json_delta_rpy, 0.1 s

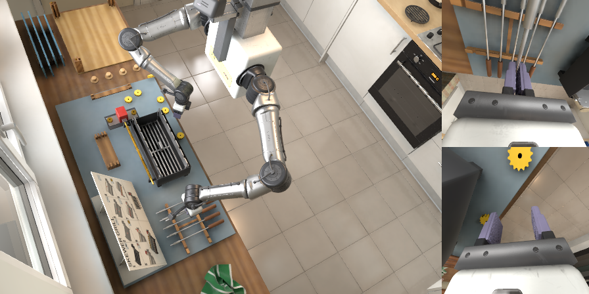R 255 -34 915, 5 -4 -100, -69 -72 -1, 56. L 441 480 975, 0 0 -100, 0 -100 0, 5. Base. Camera 757 857 2454, -34 -35 -87, -87 46 16

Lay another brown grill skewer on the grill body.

{"right": {"position": {"x": 0.5, "y": 19.4, "z": -3.9}, "rotation": {"roll": -0.6, "pitch": -0.7, "yaw": 3.6}}, "left": {"position": {"x": -1.7, "y": -21.3, "z": 10.2}, "grip": 0.00}}
